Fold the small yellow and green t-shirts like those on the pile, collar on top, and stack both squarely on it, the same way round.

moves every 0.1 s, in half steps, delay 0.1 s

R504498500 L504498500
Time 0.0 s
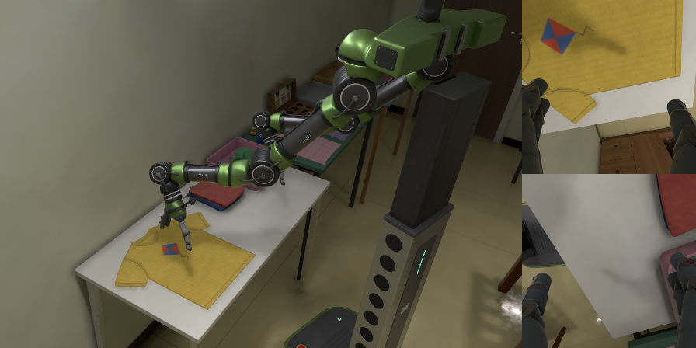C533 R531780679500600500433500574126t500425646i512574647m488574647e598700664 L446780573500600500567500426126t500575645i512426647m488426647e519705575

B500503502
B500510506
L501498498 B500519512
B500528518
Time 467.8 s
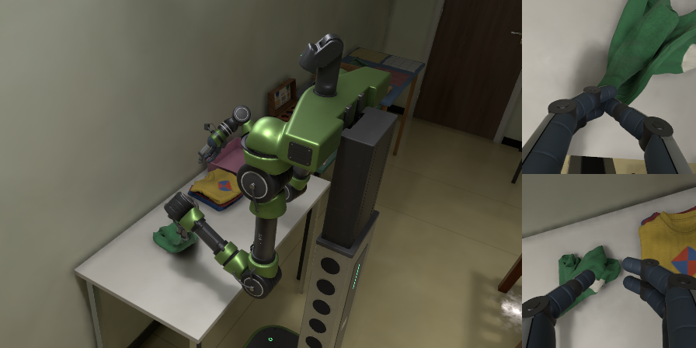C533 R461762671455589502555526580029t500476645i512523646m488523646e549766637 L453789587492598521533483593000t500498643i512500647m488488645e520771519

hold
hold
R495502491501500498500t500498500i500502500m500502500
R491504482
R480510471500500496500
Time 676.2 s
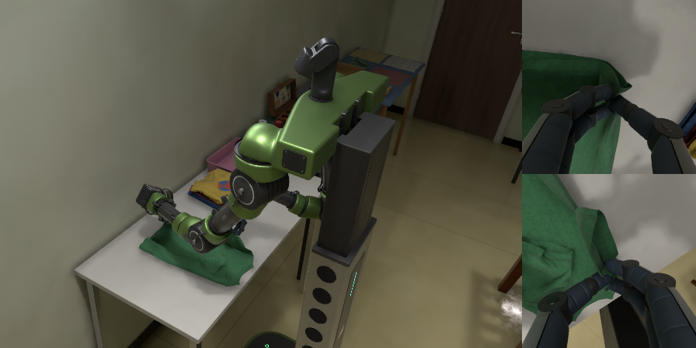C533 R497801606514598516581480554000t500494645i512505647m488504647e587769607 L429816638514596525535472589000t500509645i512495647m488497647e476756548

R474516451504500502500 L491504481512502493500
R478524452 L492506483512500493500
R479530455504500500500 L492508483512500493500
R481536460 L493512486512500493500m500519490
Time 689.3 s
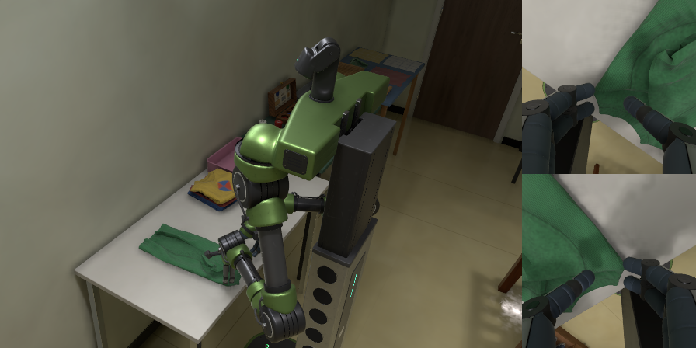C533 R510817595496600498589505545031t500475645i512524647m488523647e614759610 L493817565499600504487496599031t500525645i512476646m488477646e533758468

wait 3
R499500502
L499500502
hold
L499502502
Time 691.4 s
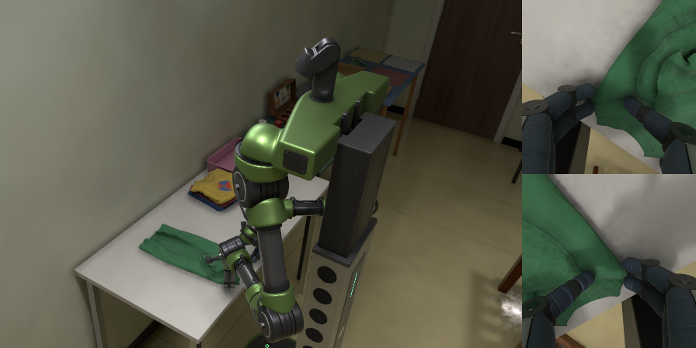C533 R510825594496600498589505545031t500475645i512524647m488523647e613759611 L493824566499600504486496599031t500525645i512476646m488477646e531758469

hold
L500500500
R500502500 L500502500
R500504500 L500504500
R500506500 L500504500
R501506498 L500504500
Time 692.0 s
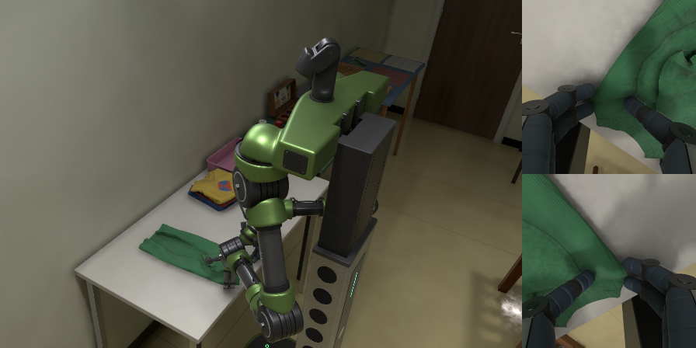C533 R510825594496600498589505545030t500476645i512524647m488523647e613759611 L493825566499600504486496599031t500525645i512476646m488477646e531758469

R501506498 L500506500
R500506500501500498500t500499501 L500506500
hold
L500504500
Rt500498501
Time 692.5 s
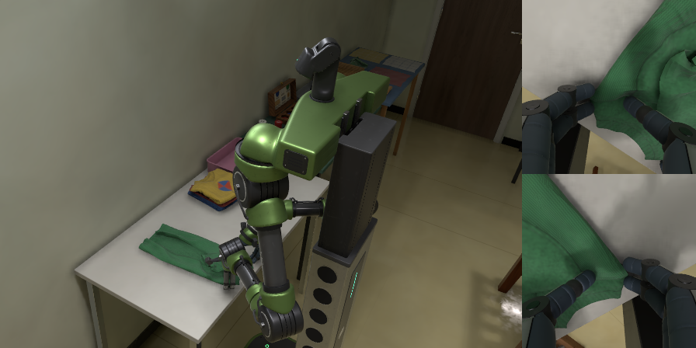C533 R510825594496600498589505545029t500477645i512524647m488523647e613759611 L493826566499600504486496599031t500525645i512476646m488477646e531758469

hold
Lm500499501
Rt500497501 Lt500500501
Rt500504501i500495500m500495500 Lt500496501i500504501m500504501
Lt500495500
Rt500505500i500495500m500495500 Lt500494500i500505500m500505500
R504506502t500506500i500495500m500495500 L500506500t500494500i500506500m500506500
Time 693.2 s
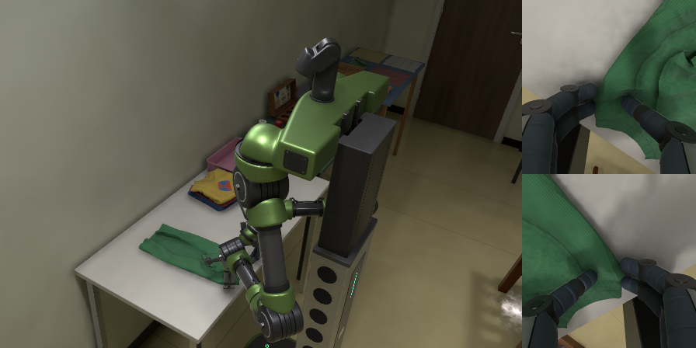C533 R510825594495600498589505545023t500479646i512520647m488520647e613759611 L493826566499600504486496599025t500521646i512479647m488479647e531758469

Rt500506500i500495500m500495500 Lt500494500i500506500m500506500
Rt500505500i500495500m500495500 Lt500494500i500505500m500505500
Rt500500499i500495500m500495500 Lt500494500i500506500m500505500
Rt500499500i500495500m500495500 Lt500494500i500506500m500505500
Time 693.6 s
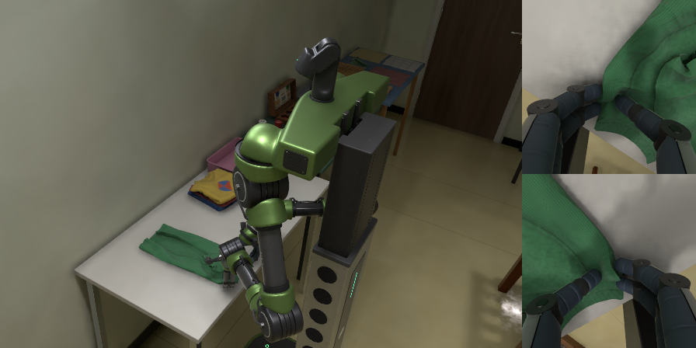C533 R510825594495600498589505545013t500483646i512514647m488514647e613759611 L493826566499600505486495599013t500515646i512485647m488485647e531758469

Ri500495500m500495500 Lt500499500i500506500m500505500
Ri500495500m500495500 Li500506500m500506500
Ri500495500m500494500 Li500506500m500506500
Ri500495500m500494500 Li500507500m500506500
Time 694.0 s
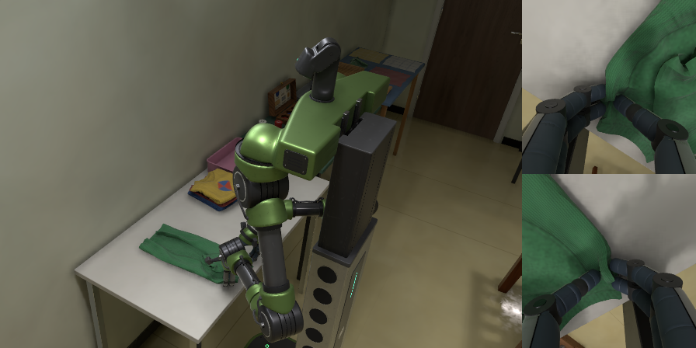C533 R510825594496600498589505545009t500482645i512509647m488509647e613759611 L493826566499600505486495599005t500514646i512491647m488491647e531758469

Ri500494500m500494500 Li500507499m500506499
Ri500494500m500493499 Li500507499m500506499
Rt500503499i500498499m500496498 Lt500491497i500507497m500506498
Rt500512496i500492496m500490495 Lt500482492i500513493m500512494
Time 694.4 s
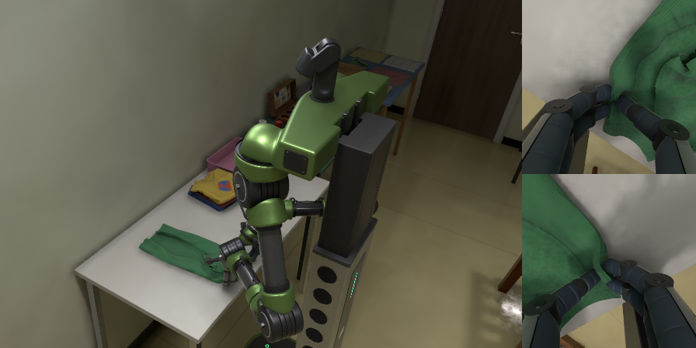C533 R510825594496600498589505545004t500482646i512503647m488503647e613759611 L493826566499600505486495599001t500515646i512496648m488496647e531758469

Rt500520491i500486492m500485492 Lt500474487i500519489m500517490
Rt500523489i500484491m500484491
R503506499t500521490
hold
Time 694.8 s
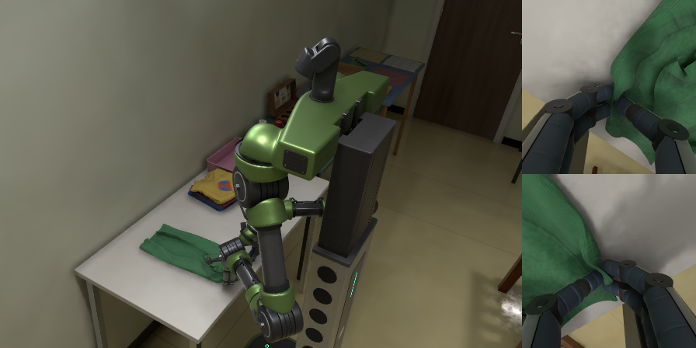C533 R510826594496600498589505545000t500486644i512501646m488500645e613759611 L493826566499600505486495599000t500513645i512497647m488497646e531758469

hold
R502506501
hold
L499506497
hold
hold
hold
R502508501 L502508496
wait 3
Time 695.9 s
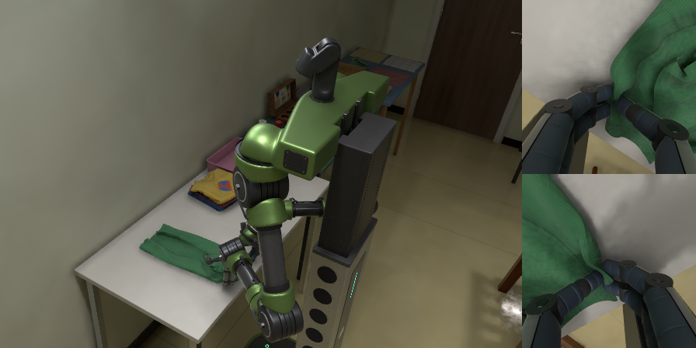C533 R510826594496600498589505545000t500486644i512501646m488500645e613759611 L493826566499600505486495599000t500513645i512496647m488497646e531758469

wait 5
R502498501 L499498497
R502490501503500499500 L499490497496500500500
R499476502504502497500 L496474500
R494460504504502497500 L494460504496500500500
R489446504504502497500 L490446507496500500500
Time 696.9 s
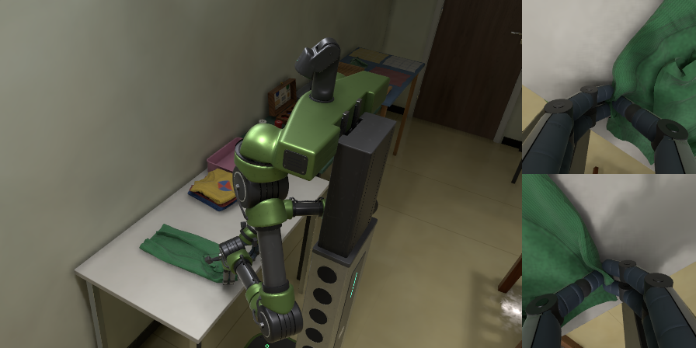C533 R510824594496600499589504545000t500487644i512501646m488500645e613759612 L493824566499600504486496599000t500512645i512497647m488497646e531759469

R486440507503502495500 L488440507494498499500
R481436507503502495500 L482436509494498499500
R477436511503504495500 L480436510495498497500
R473438511500504496500 L474438512495498496500
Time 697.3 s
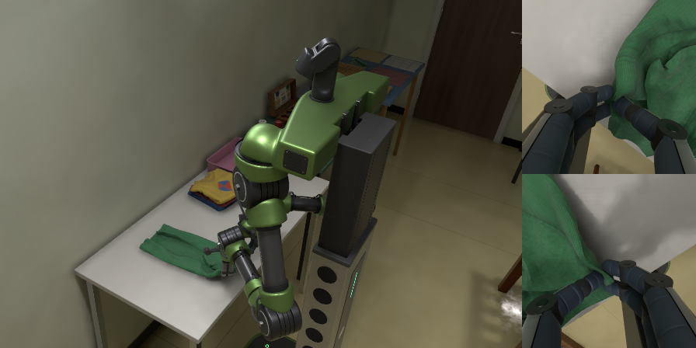C533 R508815595499600500590501544000t500487644i512501646m488500645e610761611 L491815567499600501486499599000t500512645i512497647m488497646e530760472

R471440515498504495500 L471438515495496496500
R466442517496504494500 L468442516496496494500
R460444519497504492500 L463446518496496494500
R458450520497506492500 L459450521494494493500
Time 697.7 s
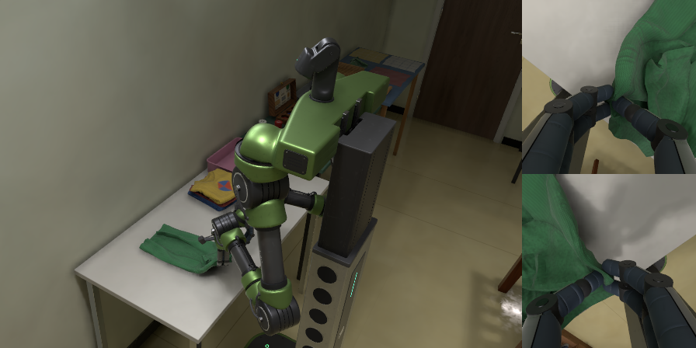C533 R503804598502600500591499542000t500487644i512501646m488500645e603764609 L486804570502600498484502599000t500512645i512497647m488497646e530763479

R454452523495506491500 L454454523494494493500
R451458524495506491500 L451458524493494492500
R448460526495508491500 L449460525493494490500
R445466527496508489500 L448464526493494490500
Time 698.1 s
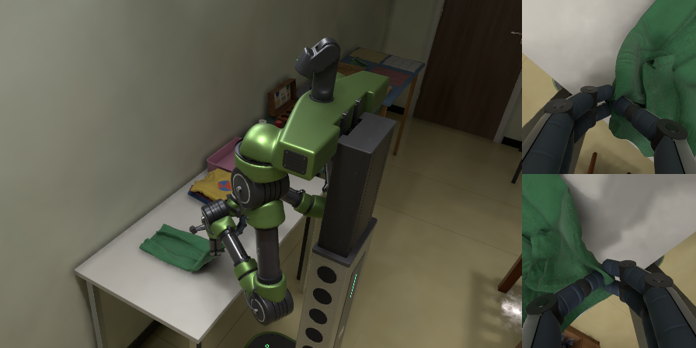C533 R496796601506600497592495539000t500487644i512501646m488500645e589769606 L479796573506600496481506598000t500512645i512497647m488497646e526768492

R443468527496508489500 L446468526493492490500
R443472528494508489500 L445472527493492492500
R443474528494508489500 L445476527493492490500
R443478528496508489500 L443478528493492490500t500478488
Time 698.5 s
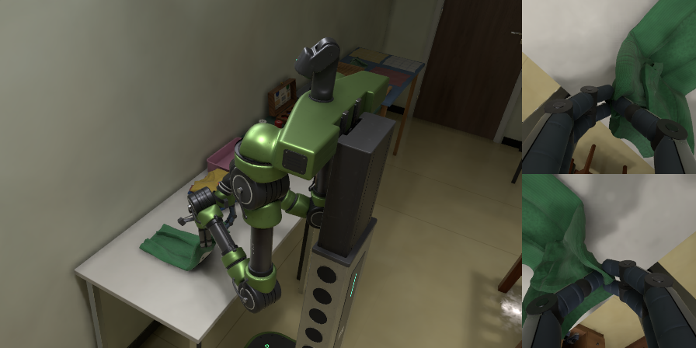C533 R486791606512599494593491535000t500487643i512501646m488500645e573771607 L470791578512599492477511597000t500511645i512497647m488497646e517771505

R441482528496508489500 L443482528493494490500
R440488529496508489500 L443488528491494491500
R440494529496508489500 L443494528491492491500
R439498531496508489500 L440500529491492491500
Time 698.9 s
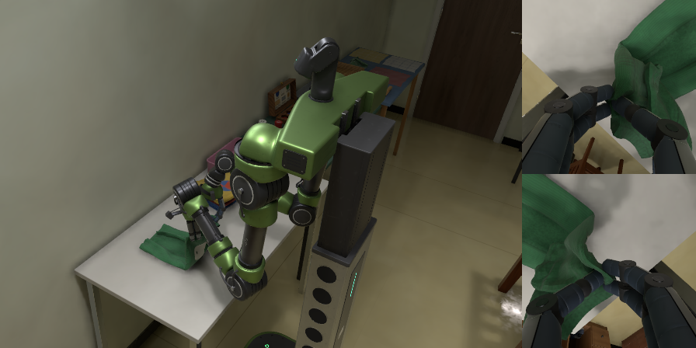C533 R476788611519598490594485531000t500487643i512501646m488500645e558771609 L460788582518598488474516595000t500511645i512497647m488497646e507771517

R439504531496508489500 L440504529493492490500
R440506529496508489500 L443508528493492490500
R440510529496510489500 L443510528493492492500
R440512529496510489500 L443512528493492492500
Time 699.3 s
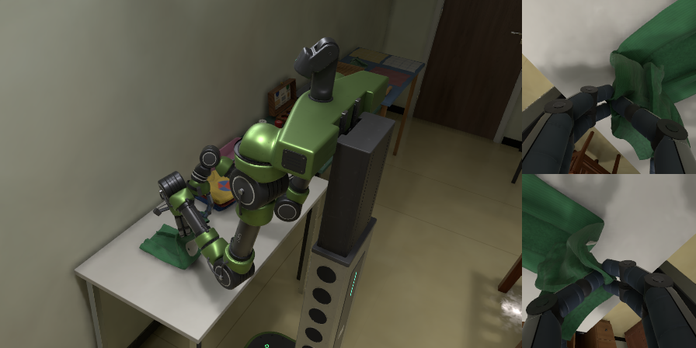C533 R466788616525596487594479527000t500487643i512501646m488500645e545768612 L450789587525596485471522593000t500511645i512497647m488497646e497769526

R440516529496508489500 L443514528491494491500
R443520528496508489500 L443520527493494492500
R444524529496508489500 L446524526493494492500
R448530526498508490500 L449532525493494492500
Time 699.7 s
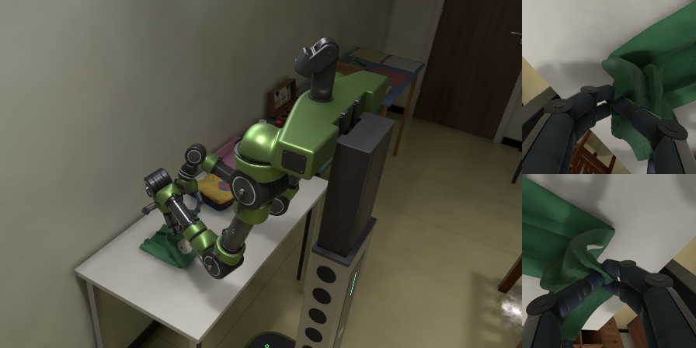C533 R455791621531594483594473522000t500487643i512501646m488500645e533765615 L440791592531593481468529590000t500511645i512497647m488497646e488766533

R451536526498506490500 L452536522493494492500
R454542523498506490500 L455542521494494495500
R457546522497506492500 L458546518494494495500
R463552518499504493500 L464552516495496496500
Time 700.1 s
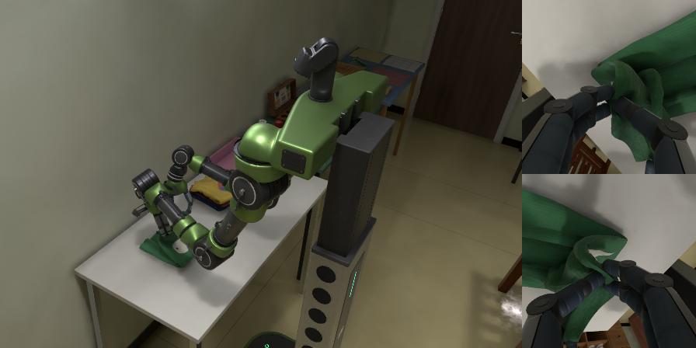C533 R446797625536591480593467519000t500487643i512501646m488500645e524760618 L432797596536591478467535588000t500511645i512497647m488497646e481762538

R468556516500504496500 L469556514495496496500
R474560514500504496500 L474560512
R479560512 L480560510496496498500
R485558508499502497500 L486558507
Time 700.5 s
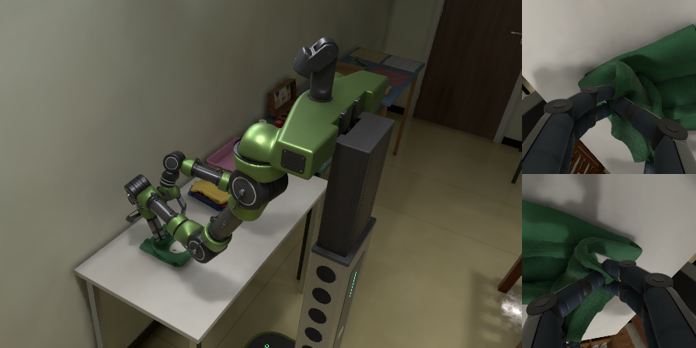C533 R440806628540589478592464517000t500487643i512501646m488499645e518756621 L426807599540589476466538586000t500511644i512497647m488497646e476759542

R490552507 L489552506
R494542504 L492542503
R496530503 L497532501500500500500
R500516500 L500518500
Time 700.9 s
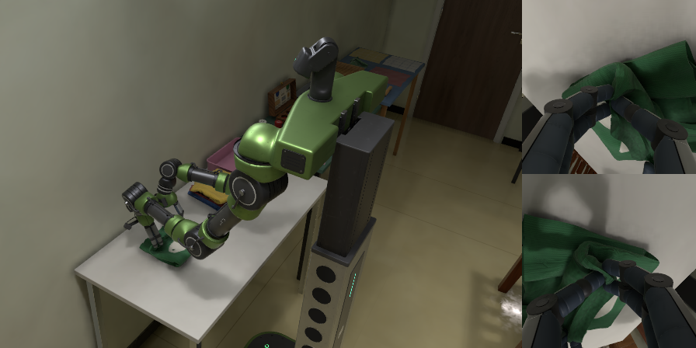C533 R438816629541588477591462517000t500487643i512501646m488499645e515754622 L423816600540588475465540585000t500511644i512497647m488497646e474757543

hold
R503502499
hold
hold
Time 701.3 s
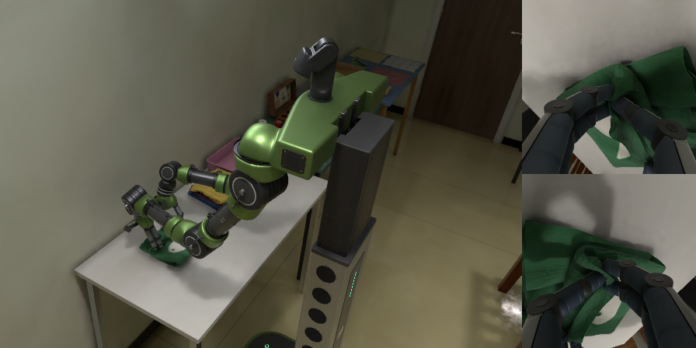C533 R438818630541588477591462517000t500487643i512501646m488499645e514753622 L423818600541588475465540585000t500511644i512497647m488497646e473757544

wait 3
R503498499 L504498497
hold
hold
R503498499
hold
hold
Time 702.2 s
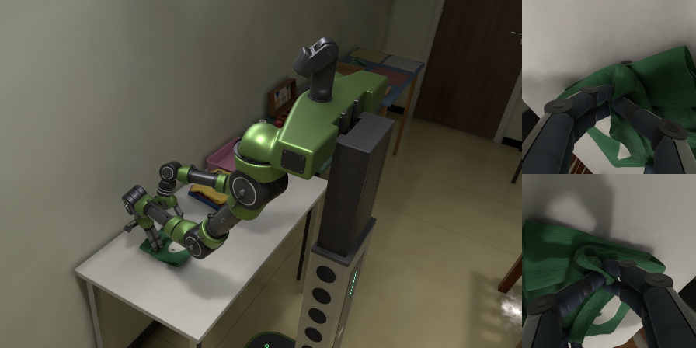C533 R438818630541588477591462517000t500487643i512501646m488499645e514754622 L423818600541588475465540585000t500511644i512497647m488497646e473757544

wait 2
R502496501501502498500 L502494501
R501494503 L501492503
R502492505 L500488504502498501500
R502492505498500499500 L499488506
hold
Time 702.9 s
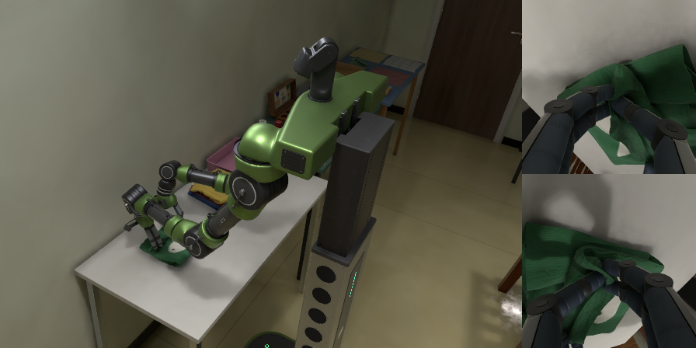C533 R438817630541588477591462516000t500487643i512501646m488499645e514753622 L423817601541588476465539585000t500511644i512497647m488497646e473757544

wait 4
Rt500514494i500491494m500492495 Lt500484492i500512493m500511493
Rt500502499i500505499m500507500 Lt500498498i500497498m500496498
Rt500492502i500518501m500518501 Lt500510501i500484500m500484500
Rt500488502i500519501m500520501 Lt500513502i500482501m500482501
